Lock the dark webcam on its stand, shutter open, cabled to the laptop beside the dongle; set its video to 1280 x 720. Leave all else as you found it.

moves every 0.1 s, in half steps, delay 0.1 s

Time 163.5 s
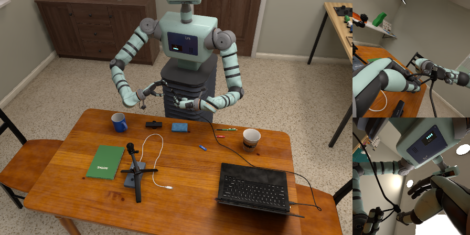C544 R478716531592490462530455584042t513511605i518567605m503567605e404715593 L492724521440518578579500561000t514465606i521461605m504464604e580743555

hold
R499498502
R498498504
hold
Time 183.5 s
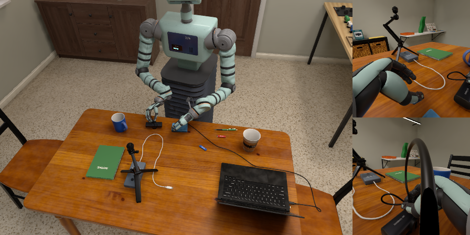C544 R456774532507565424407476471003t516532603i517546604m504550606e433753633 L489768514432572515538516591029t513482604i518441605m503440605e574755584

R499500502
hold
R499502502
hold
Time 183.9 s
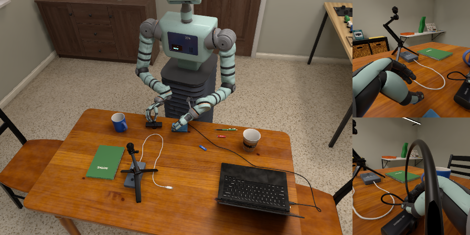C544 R456774532507565424407476471003t516532603i517546604m504550606e433753633 L489768514432572515538516591029t513482604i518441605m503440605e574755584

R499504502
R499506502 L499498502
hold
hold
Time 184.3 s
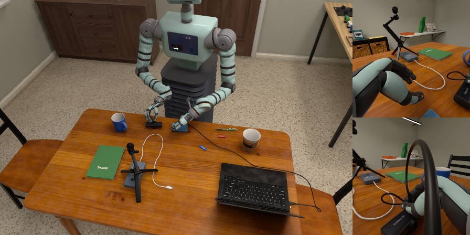C544 R456774532507565424407476472003t516532603i517546604m504549606e433753633 L489768514432572515538516591029t513482604i518441605m503440605e574755584

hold
hold
hold
hold
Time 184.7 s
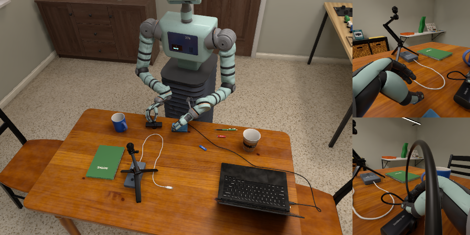C544 R456774532507565424407476472003t516532603i517546604m504549606e433753633 L489768514432572515538516591029t513482604i518441605m503440605e574755584

hold
R501502503
R501500503
R502498501
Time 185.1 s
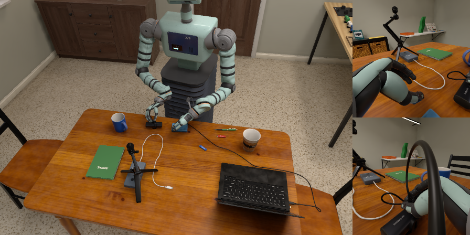C544 R456774532507565424407476471003t516532603i517546604m504549606e433753633 L489768514432572515538516591029t513482604i518441605m503440605e574755584

R502496501
R501494503
hold
Rt498510497i501494498m500494498
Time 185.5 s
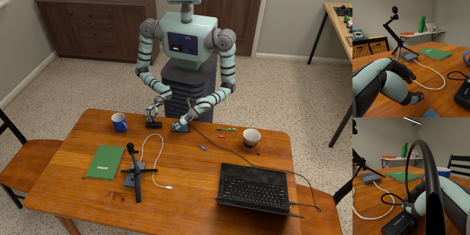C544 R456774532507565424407476471003t516532603i516546604m504550606e433753633 L489768514432572515538516591029t513482604i518441605m503440605e574755584

hold
Ri500493498
Rm500493497
hold
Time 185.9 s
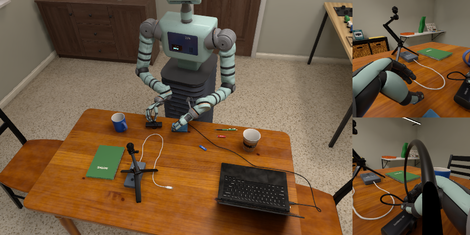C544 R456773532507565424407476471004t515531604i517545605m503549606e433753633 L489768514432572515538516591029t513482604i518441605m503440605e574755584

hold
R500498500
hold
R499498502
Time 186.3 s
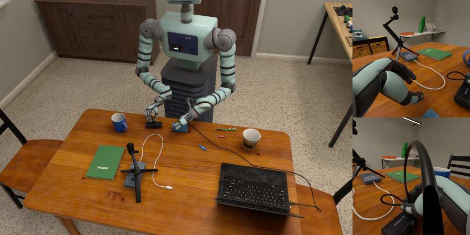C544 R456773532507565424407476471004t515531604i517545605m503549606e433753633 L489768514432572515538516591029t513482604i518441605m503440605e574755584

hold
R499498502
hold
hold
